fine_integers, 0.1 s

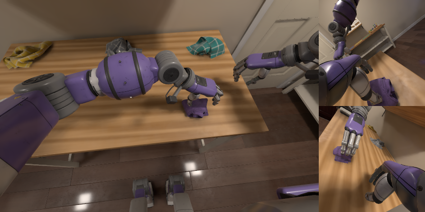R 441 -371 882, -1 0 -100, 58 82 0, 29, tips 15 25 124, 21 69 125, 4 69 125, -12 70 121. L 365 -191 865, -2 -19 -98, 9 98 -19, 73, tips 15 -3 125, 21 -90 126, 4 -92 125, -13 -92 122. Base. Head -6 63. Camera 147 -6 1300, 45 -4 -89, -10 -100 0
44089,-37139,88194,-9497,-29885,19,2927,1538,2479,12397,2104,6901,12537,394,6909,12524,-1224,6953,12124,36541,-19112,86501,-1475,-31139,3055,7279,1507,-337,12468,2077,-9016,12563,384,-9216,12521,-1274,-9232,12191,0,0,0,-980,11000

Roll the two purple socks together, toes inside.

44085,-37132,88200,-9498,-29886,13,2941,1532,2461,12398,2106,6897,12539,387,6973,12518,-1222,6958,12121,36544,-19084,85596,-1477,-31173,2784,7130,1507,-237,12468,2077,-9116,12563,382,-9136,12526,-1281,-9231,12195,0,-4,-1,-982,10981
